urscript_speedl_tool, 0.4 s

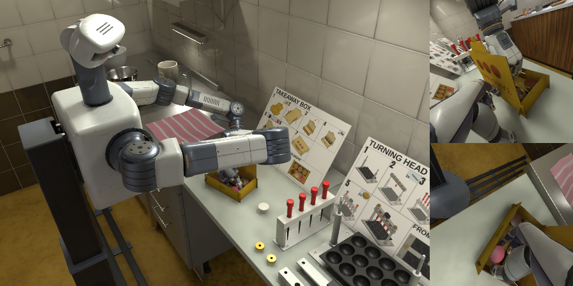R 21 913 1061, 38 89 -27, -63 46 63, 26, tips 15 18 124, 15 75 125, 6 43 74, -10 41 65, -21 39 59. L 24 912 1212, -23 94 -26, -38 16 91, 54, tips 15 0 124, 15 -95 126, 6 -43 74, -10 -40 66, -22 -39 59. Base. Camera 953, -3 55 83, 100 6 0

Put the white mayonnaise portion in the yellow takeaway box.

speedl(in_tool([0.000, -0.003, -0.005, 0.23, -0.05, 0.02]), a=5) # right
rq_move(186) # right
set_thumb([0.000, 0.000, 0.000]) # right
set_index([0.000, 0.000, 0.000]) # right
set_middle([0.000, 0.000, 0.000]) # right
set_ring([0.000, -0.002, 0.003]) # right
set_little([0.000, 0.000, 0.000]) # right
speedl(in_tool([0.000, 0.000, 0.000, 0.00, 0.00, 0.00]), a=5) # left
rq_move(110) # left
set_thumb([0.000, 0.000, 0.000]) # left
set_index([0.000, 0.000, 0.000]) # left
set_middle([0.000, 0.000, 0.000]) # left
set_ring([0.000, 0.000, 0.000]) # left
set_little([0.000, 0.000, 0.000]) # left
set_base([0.000, 0.000, 0.000])
